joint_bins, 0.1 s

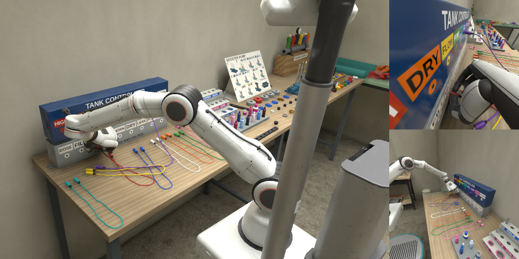R joints -30 50 68 -74 77 129, 810 216 44, 51 4 -86, 8 -100 0, 0, tips 22 52 154, 26 81 158, 9 64 88, -14 61 79, -31 59 72. Torso joints 474. Base. Camera -295 652 746, 66 -60 -46, -65 -76 6

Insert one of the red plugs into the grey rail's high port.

128 126 132 128 127 130 4 128 127 128 128 128 128 128 128 128 128 128 128 128 128 128 128 128 128 128
